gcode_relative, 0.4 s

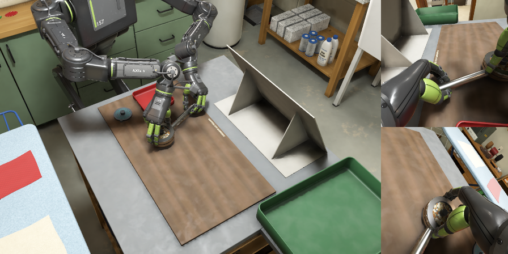R 573 -174 49, 0 -1 -100, 29 -96 1, 85, tips 15 -3 126, 24 96 126, 6 97 125, -10 40 62, -21 40 56. L 550 -8 30, 5 -50 -86, -99 -11 0, 16, tips 16 -32 124, 23 -62 125, 7 -64 125, -10 -43 56, -22 -42 51. Base. Camera 1243 -719 1001, -47 49 -73, 72 69 0

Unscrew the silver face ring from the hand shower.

T1 G91 G1 X0.0 Y0.3 Z-0.7 A0.4 B0.2 C46.1 S69.5
T1 M100 (ring) 0.1 0.5 -3.3
T1 M100 (little) -0.5 -0.2 -2.1
T2 G91 G1 X-0.1 Y-0.3 Z0.1 A0.0 B0.0 C0.0 S0.9
